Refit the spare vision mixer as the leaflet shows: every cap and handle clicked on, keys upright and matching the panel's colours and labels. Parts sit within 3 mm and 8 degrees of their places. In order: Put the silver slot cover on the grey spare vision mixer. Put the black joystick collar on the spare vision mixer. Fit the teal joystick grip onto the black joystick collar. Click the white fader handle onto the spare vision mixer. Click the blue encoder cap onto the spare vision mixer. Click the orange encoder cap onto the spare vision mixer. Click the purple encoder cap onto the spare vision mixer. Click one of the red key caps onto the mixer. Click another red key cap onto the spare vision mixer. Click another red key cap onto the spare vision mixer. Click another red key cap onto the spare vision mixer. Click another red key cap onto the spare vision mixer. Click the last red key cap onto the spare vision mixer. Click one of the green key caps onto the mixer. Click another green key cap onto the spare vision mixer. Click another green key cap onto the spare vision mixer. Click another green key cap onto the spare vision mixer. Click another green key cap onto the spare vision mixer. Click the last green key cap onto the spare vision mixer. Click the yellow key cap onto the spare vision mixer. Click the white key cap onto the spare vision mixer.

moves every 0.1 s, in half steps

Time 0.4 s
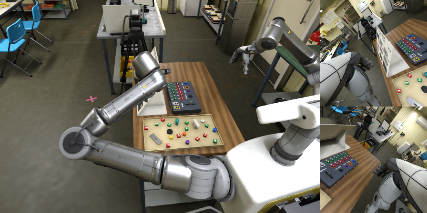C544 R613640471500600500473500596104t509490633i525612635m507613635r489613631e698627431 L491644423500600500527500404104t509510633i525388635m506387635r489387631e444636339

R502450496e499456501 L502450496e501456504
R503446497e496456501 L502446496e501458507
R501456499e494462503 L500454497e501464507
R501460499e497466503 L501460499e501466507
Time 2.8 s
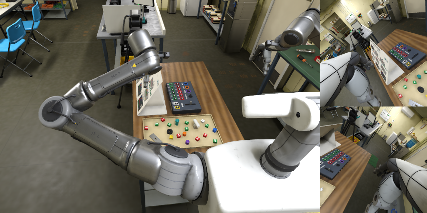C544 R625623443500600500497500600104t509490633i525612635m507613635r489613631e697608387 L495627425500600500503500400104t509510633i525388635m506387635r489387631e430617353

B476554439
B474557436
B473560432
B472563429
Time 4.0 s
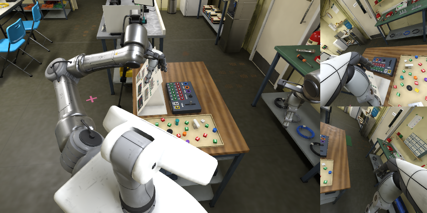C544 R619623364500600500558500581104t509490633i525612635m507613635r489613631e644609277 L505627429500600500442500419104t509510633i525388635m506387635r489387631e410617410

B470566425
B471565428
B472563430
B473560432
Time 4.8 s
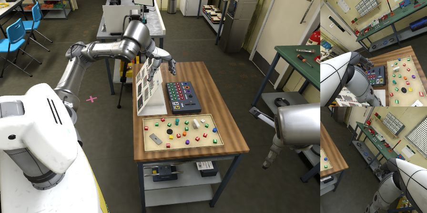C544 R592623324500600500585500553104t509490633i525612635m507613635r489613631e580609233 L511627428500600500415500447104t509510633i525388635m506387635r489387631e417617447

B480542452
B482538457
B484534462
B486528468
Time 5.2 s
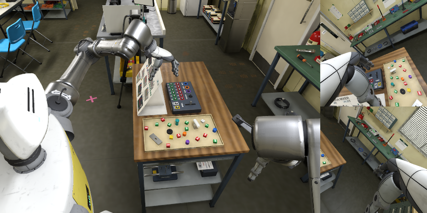C544 R580623314500600500591500542104t509490633i525612635m507613635r489613631e556609225 L513628427500600500409500458104t509510633i525388635m506387635r489387631e422617459

B488523473
B491518479
B494513485
B496508491
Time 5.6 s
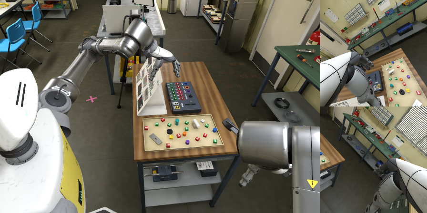C544 R575623310500600500593500537104t509490633i525612635m507613635r489613631e544609222 L514627426500600500407500464104t509510633i525388635m506387635r489387631e426617464

hold
B498504496
B496508491
B494515484
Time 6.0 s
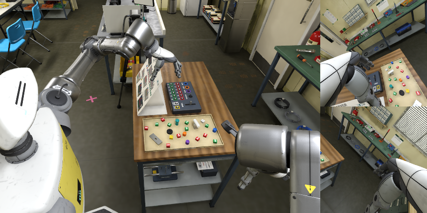C544 R573623308500600500594500535104t509490633i525612635m507613635r489613631e540608221 L515628426500600500406500466104t509510633i525388635m506387635r489387631e426617466

B491520478
B489526471
B486532465
B485537460
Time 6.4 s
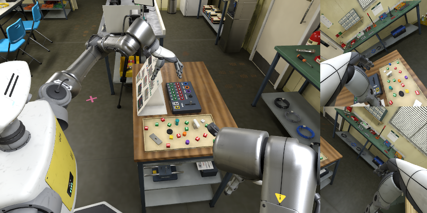C544 R563623303500600500597500526104t509490633i525612635m507613635r489613631e524608220 L516627425500600500403500474104t509510633i525388635m506387635r489387631e431617472

B483541455
B481546450
B479551445
B478555440
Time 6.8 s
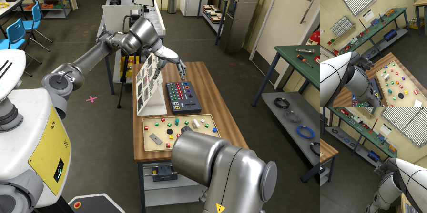C544 R546623296500600500599500511104t509490633i525612635m507613635r489613631e497608220 L518627425500600500401500489104t509510633i525388635m506387635r489387631e441617484

B477558436
B476561433
B475564430
B474567428
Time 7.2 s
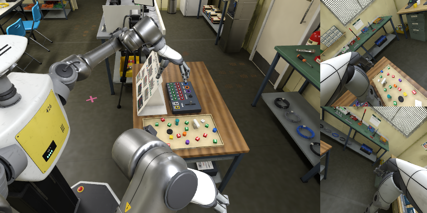C544 R523623291500600500600500491104t509490633i525612635m507613635r489613631e460609226 L521627423500600500400500510104t509510633i525388635m506387635r489387631e458617496

B474569427
B474569425
B473569424
B473570424
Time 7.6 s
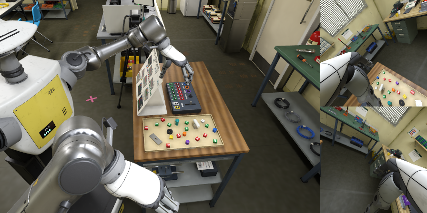C544 R497623292500600500595500469104t509490633i525612635m507613635r489613631e421609242 L524627420500600500405500531104t509510633i525388635m506387635r489387631e478617505

B473570425
B474569425
B474568426
B475566429
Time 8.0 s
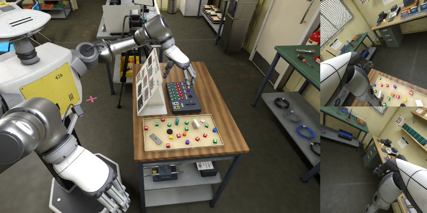C544 R472623298500600500586500449104t509490633i525612635m507613635r489613631e386609266 L527627418500600500414500551104t509510633i525388635m506387635r489387631e500617510

B475564431
B476561433
B477558437
B478554442
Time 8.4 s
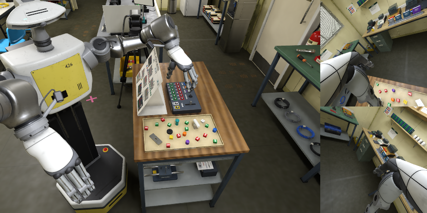C544 R451623308500600500574500433104t509490633i525612635m507613635r489613631e361609294 L528627415500600500426500567104t509510633i525388635m506387635r489387631e521617511

B480550445
B482546450
B483541455
B485536460
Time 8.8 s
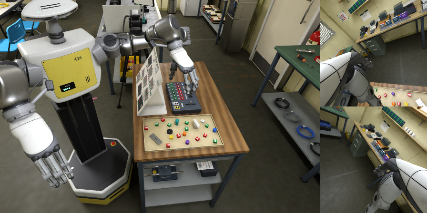C544 R438623318500600500564500423104t509490633i525612635m507613635r489613631e345609318 L529628412500600500436500577104t509510633i525388635m506387635r489387631e536617508

B487531466
B489525472
B491520478
B494514484
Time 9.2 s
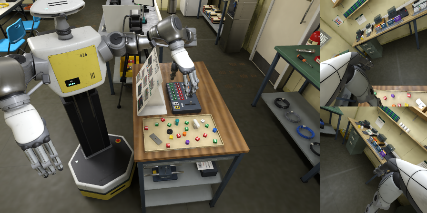C544 R431623324500600500558500418104t509490633i525612635m507613635r489613631e338609333 L529627411500600500442500582104t509510633i525388635m506387635r489387631e545617505

B496509491
hold
hold
hold
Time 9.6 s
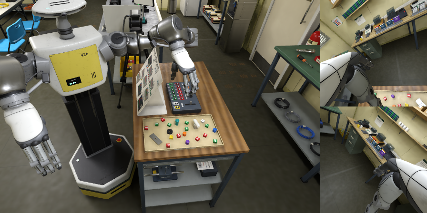C544 R430623325500600500557500418104t509490633i525612635m507613635r489613631e337609336 L529628410500600500443500582104t509510633i525388635m506387635r489387631e546617505

hold
hold
hold
hold
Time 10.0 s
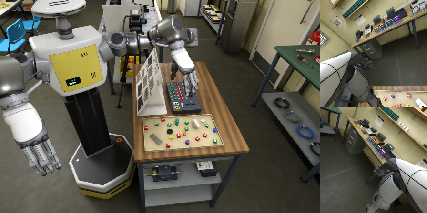C544 R430623325500600500557500418104t509490633i525612635m507613635r489613631e337608336 L529627411500600500443500582104t509510633i525388635m506387635r489387631e546617505

Li498500500m499510500r500504501
Li495500500m499537491r499525499
Li493500500m499558467r499561478
Li494500500m501550450r500563450
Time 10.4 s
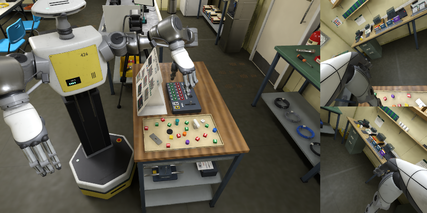C544 R430623325500600500557500418104t509490633i525612635m507613635r489613631e337608336 L529628410500600500443500582081t509510633i519388635m506438614r487435621e546617505

Lr502538445
Lm501507478r502510464
Lm500502492r501499488
Lm500501496r500500496
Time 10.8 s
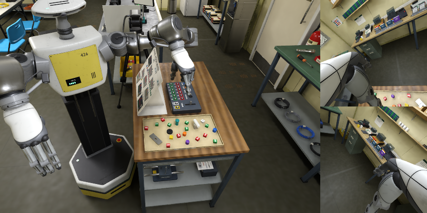C544 R430623325500600500557500418104t509490633i525612635m507613635r489613631e337608336 L529627410500600500443500582074t509510633i517388634m506453581r489456574e546617505

Lr500500498
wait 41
L497498500
L499502493497500500500
L500506479493498498500e502506490
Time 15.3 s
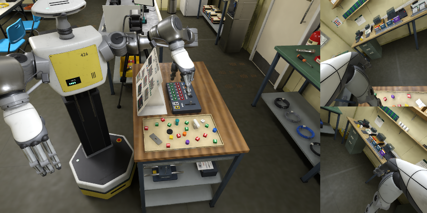C544 R430623325500600500557500418104t509490633i525612635m507613635r489613631e337608336 L529628410500600499443501582073t509510633i517388634m506453580r489457572e546618505

L499510463489498497500e502508482
L499512450485500492500e503510476
L495518437481500490500e503510473
L490524426475502490500e500512467
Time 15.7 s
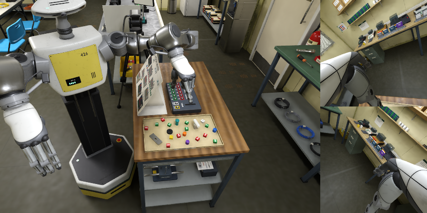C544 R430623325500600500557500418104t509490633i525612635m507613635r489613631e337608336 L530631399505599490443511581074t509510633i517388634m506453580r489457572e547619500

L484526415472508487500e503520465
L475528412470514484500e501520462
L465530410467520484500e498512464
L460530413464526481500e499508472
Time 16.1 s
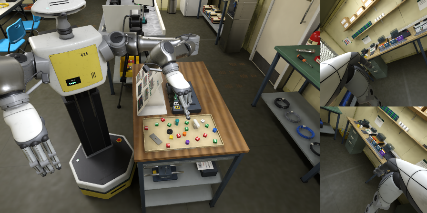C544 R430623325500600500557500418104t509490633i525612635m507613635r489613631e337608336 L526637379513594469453533582074t509510633i517388634m506453580r489457572e547621493

L456532421466536477500e502506482
L458532438469544474500e502500496
L460534461473550476500e501496510
L461536484480554478500e502486523
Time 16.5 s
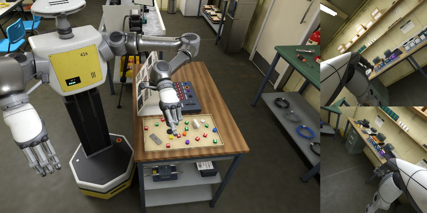C544 R430623324500600500557500418104t509490633i525612635m507613635r489613631e337608336 L518643363517583446485556582074t509510633i517388634m507453580r489457572e547620491

L456542505487558479500e500484524
L451554523497560484500e501486526
L447566542508560488500e499486520
L448582562519558488500e498490515
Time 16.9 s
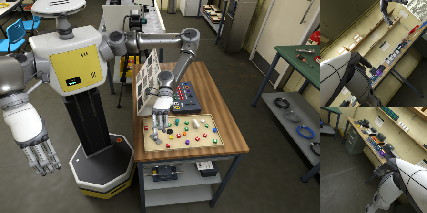C544 R430623325500600500557500418104t509490633i525612635m507613635r489613631e337608336 L507654367503580439527558577074t509510633i517388634m507453580r489457572e547616496

L456594577528556489500e498490513
L471600590536550489500e498486510
L486604601543544488500e498486507
L500598605546536488500e497486503
